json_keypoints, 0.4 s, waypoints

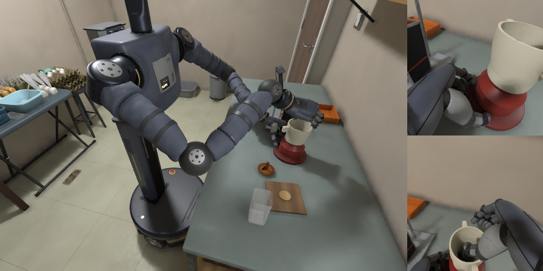R 640 86 1016, 19 51 -84, 98 -3 20, 42, tips 15 20 124, 21 74 126, 4 79 125, -12 79 122, -28 83 109. L 606 130 845, 45 -55 -70, -78 -63 -1, 44, tips 19 -7 125, 17 -88 126, 7 -44 73, -10 -41 64, -21 -40 58. Base. Camera 518 -604 1428, -29 71 -64, 93 37 -2
{"right": {"points": [617.6, 24.8, 1116.7, 609.7, 86.6, 1009.6, 670.0, 84.8, 1021.8], "thumb": [15.3, 20.0, 124.4], "index": [21.1, 74.3, 125.7], "middle": [4.3, 78.7, 125.5], "ring": [-12.5, 79.0, 121.7], "little": [-27.6, 83.4, 109.0]}, "left": {"points": [552.1, 195.7, 928.8, 581.3, 109.4, 844.4, 631.2, 149.7, 844.8], "thumb": [18.8, -6.8, 124.9], "index": [16.7, -88.4, 125.7], "middle": [6.6, -43.6, 73.1], "ring": [-9.6, -40.8, 64.4], "little": [-21.2, -39.6, 58.2]}, "base": [0.0, 0.0, 0.000]}

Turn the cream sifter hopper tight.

{"right": {"points": [631.7, 50.9, 1125.4, 627.0, 96.6, 1011.5, 675.5, 108.8, 1026.4], "thumb": [15.3, 24.6, 123.9], "index": [21.1, 67.3, 125.1], "middle": [4.3, 71.0, 125.4], "ring": [-12.5, 70.3, 121.7], "little": [-27.7, 71.8, 109.0]}, "left": {"points": [552.6, 195.9, 922.3, 579.8, 109.2, 837.2, 631.2, 150.7, 837.0], "thumb": [14.7, -5.4, 124.7], "index": [14.8, -87.9, 125.6], "middle": [6.7, -43.6, 72.7], "ring": [-9.6, -40.8, 63.8], "little": [-20.6, -39.7, 57.5]}}
